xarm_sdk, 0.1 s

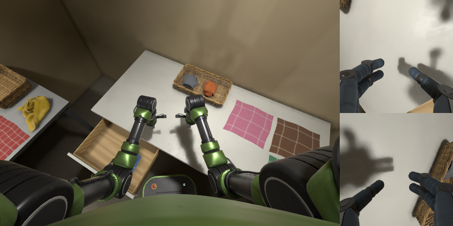R 509 -133 908, 47 2 -88, 88 -2 47, 44, tips 0 -31 145, 12 30 147, -12 30 147. L 513 78 907, 47 -5 -88, -88 2 -47, 44, tips 0 31 145, 12 -30 147, -12 -30 147. Base. Head -3 62. Camera 99 0 1744, 47 -3 -88, -5 -100 0
right.set_servo_cartesian([509.1, -133.0, 907.6, 152.1, -1.6, 89.7])
right.set_gripper_position(295)
right.move_thumb(0.0, -30.7, 145.3)
right.move_index(11.5, 30.0, 146.6)
right.move_middle(-11.5, 30.1, 146.6)
left.set_servo_cartesian([513.5, 78.2, 907.3, -152.2, -1.9, -92.0])
left.set_gripper_position(295)
left.move_thumb(0.0, 30.9, 145.5)
left.move_index(11.5, -29.7, 146.7)
left.move_middle(-11.5, -30.1, 146.7)
base.move(0.0, 0.0, 0.0)
head.move(-3.0, 62.0)

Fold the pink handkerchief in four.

right.set_servo_cartesian([509.0, -133.8, 907.6, 152.0, -1.7, 89.7])
right.set_gripper_position(296)
right.move_thumb(0.0, -30.9, 145.3)
right.move_index(11.5, 30.2, 146.5)
right.move_middle(-11.5, 30.3, 146.5)
left.set_servo_cartesian([512.7, 76.9, 907.4, -152.1, -1.9, -92.0])
left.set_gripper_position(298)
left.move_thumb(0.0, 31.5, 145.5)
left.move_index(11.5, -29.6, 146.7)
left.move_middle(-11.5, -30.2, 146.7)
base.move(28.5, -47.9, -7.0)
